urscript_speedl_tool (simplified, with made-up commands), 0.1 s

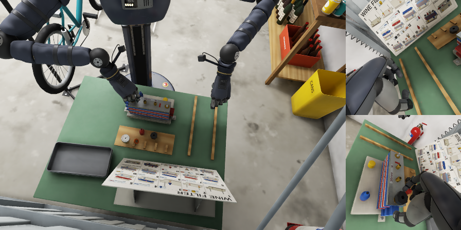R -126 815 480, 0 100 0, 84 0 -54, 33, tips 14 14 124, 15 81 125, 7 43 69, -10 40 60, -21 39 54. L 235 800 462, 0 100 0, 13 0 99, 17, tips 17 -24 106, 17 -69 107, 6 -43 74, -9 -40 66, -22 -39 59. Camera 1751, 7 90 44, 100 -8 0

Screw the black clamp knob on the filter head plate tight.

right: speedl(in_tool([0.000, 0.000, 0.000, 0.00, 0.00, 0.00]), a=5)
right: rq_move(165)
right: set_thumb([0.000, 0.000, 0.000])
right: set_index([0.000, 0.000, 0.000])
right: set_middle([0.000, -0.005, 0.018])
right: set_ring([0.003, 0.000, 0.010])
right: set_little([0.000, 0.000, 0.000])
left: speedl(in_tool([0.000, 0.000, 0.000, 0.00, 0.00, 0.00]), a=5)
left: rq_move(208)
left: set_thumb([0.000, 0.000, 0.000])
left: set_index([0.000, 0.000, 0.000])
left: set_middle([0.000, 0.000, 0.000])
left: set_ring([0.000, 0.000, 0.000])
left: set_little([0.000, 0.000, 0.000])
